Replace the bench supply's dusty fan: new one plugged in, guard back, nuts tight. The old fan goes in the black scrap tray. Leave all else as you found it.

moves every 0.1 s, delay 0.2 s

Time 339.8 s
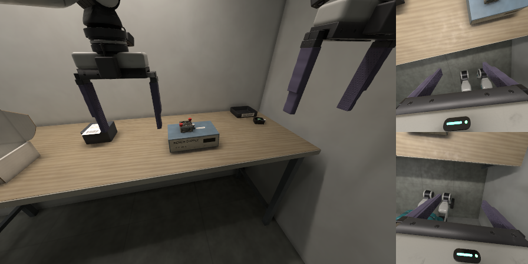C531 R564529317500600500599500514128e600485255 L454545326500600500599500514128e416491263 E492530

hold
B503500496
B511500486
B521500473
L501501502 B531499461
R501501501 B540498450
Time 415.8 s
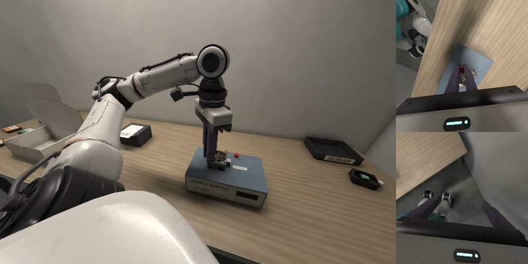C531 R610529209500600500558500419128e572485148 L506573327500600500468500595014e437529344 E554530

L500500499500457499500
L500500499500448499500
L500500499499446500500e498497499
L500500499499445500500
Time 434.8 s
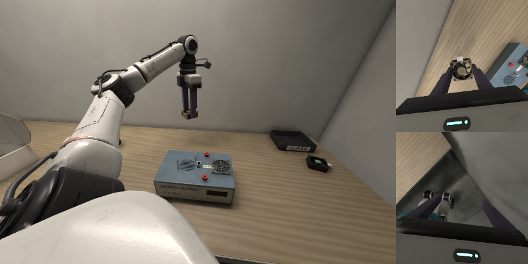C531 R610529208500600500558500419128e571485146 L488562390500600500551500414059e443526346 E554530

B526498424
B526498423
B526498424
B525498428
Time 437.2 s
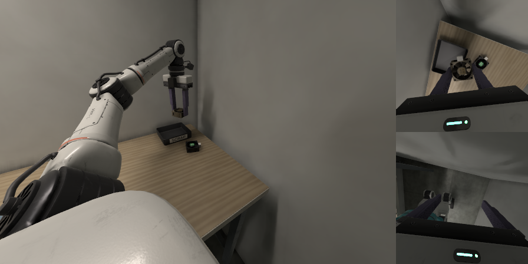C531 R610529209500600500558500419128e572485148 L472567402500600499593499464059e435529344 E554530

L489532509e492508498
L495526504501500500500
L499517501
L500511500
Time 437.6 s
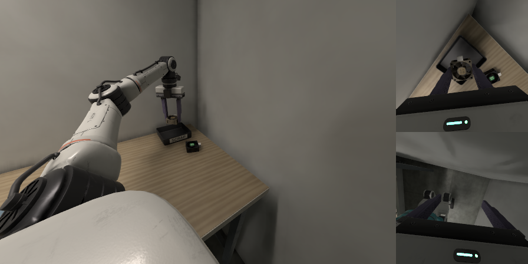C531 R610529209500600500558500419128e572485148 L464581408499600499598500481059e432533343 E554530

L500505500
hold
hold
hold
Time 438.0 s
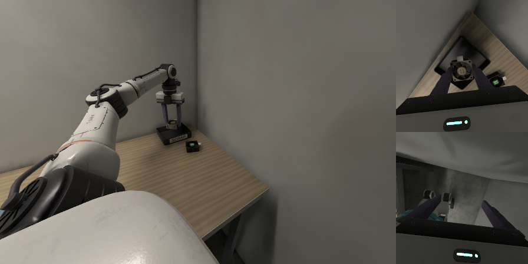C531 R610529209500600500558500419128e572485148 L464585408500600500598500481059e431535343 E554530

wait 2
L500505500
L500512500
L500520500
L500525500
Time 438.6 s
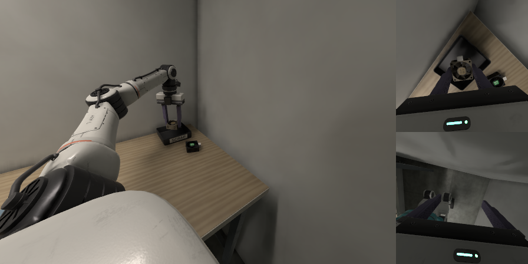C531 R610529209500600500558500419128e572485148 L464588408500600500598500481059e430535343 E554530

L500524500
L500520500500500499500
L500513500
L500507500
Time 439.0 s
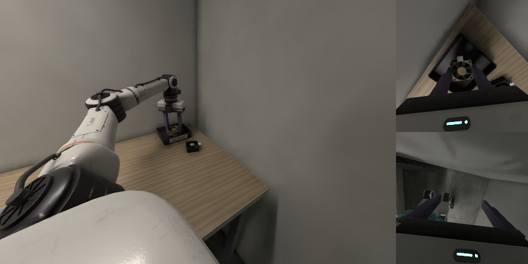C531 R610529209500600500558500419128e572485148 L464598408500600500598500481059e429538343 E554530

L500503500
hold
hold
L500502500500500500521
hold
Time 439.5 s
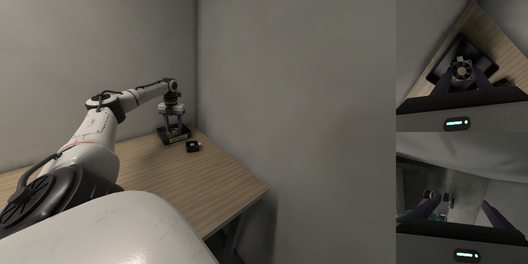C531 R610529209500600500558500419128e572485148 L464600409500600500598500481059e429539343 E554530

hold
hold
hold
hold
L500496500
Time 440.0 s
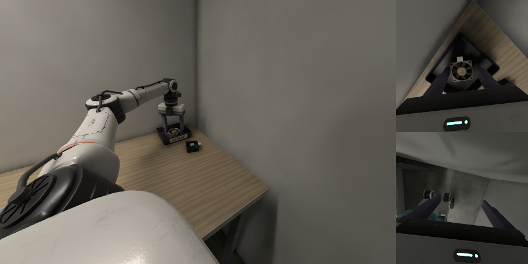C531 R610529209500600500558500419128e572485148 L464600408500600500598500481080e429539343 E554530

L500490500
L500479500
L500468500
L505466494
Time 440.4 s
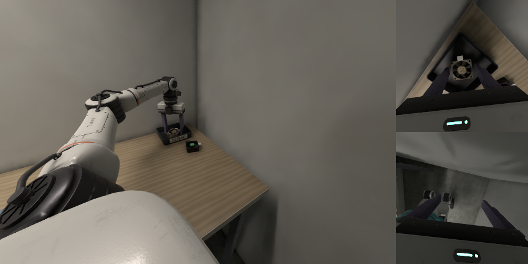C531 R610529209500600500558500419128e572485148 L464595408500600500598500481080e429538343 E554530

L514472484500502500500
L522481474500513500500
L527489468499530500500e494497497
L530495465499543500500
